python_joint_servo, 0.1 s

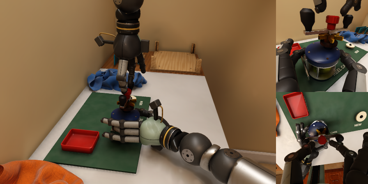R joints 112 33 -121 89 -71 18 -118, 588 -234 171, 0 0 -100, -14 -99 0, 36, tips 0 -27 145, 23 100 131, 0 26 146, -23 100 131. L joints 9 -5 -49 79 14 -5 93, 585 -214 69, 81 -58 -8, -58 -81 0, 80, tips 0 51 145, 23 -78 145, 0 -47 147, -23 -78 145. Torso joints 804. Base. Camera 486 369 447, 10 -89 -44, -99 -13 3
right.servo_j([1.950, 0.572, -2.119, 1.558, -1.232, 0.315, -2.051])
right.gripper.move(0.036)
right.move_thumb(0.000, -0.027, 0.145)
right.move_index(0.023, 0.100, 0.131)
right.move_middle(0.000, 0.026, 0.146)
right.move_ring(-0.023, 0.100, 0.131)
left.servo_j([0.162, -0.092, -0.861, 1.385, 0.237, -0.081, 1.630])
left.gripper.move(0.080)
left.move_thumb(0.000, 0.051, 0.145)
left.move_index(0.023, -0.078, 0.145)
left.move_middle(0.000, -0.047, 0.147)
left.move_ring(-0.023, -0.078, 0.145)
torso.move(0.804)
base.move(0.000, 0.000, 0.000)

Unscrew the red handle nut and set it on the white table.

right.servo_j([1.917, 0.583, -2.064, 1.544, -1.275, 0.288, -1.581])
right.move_thumb(0.000, -0.028, 0.145)
right.move_index(0.023, 0.103, 0.129)
right.move_middle(0.000, 0.027, 0.146)
right.move_ring(-0.023, 0.103, 0.129)
left.servo_j([0.162, -0.092, -0.861, 1.386, 0.237, -0.081, 1.630])
left.gripper.move(0.065)
left.move_thumb(0.000, 0.013, 0.138)
left.move_index(0.023, -0.079, 0.145)
left.move_middle(0.000, 0.011, 0.125)
left.move_ring(-0.023, -0.079, 0.145)
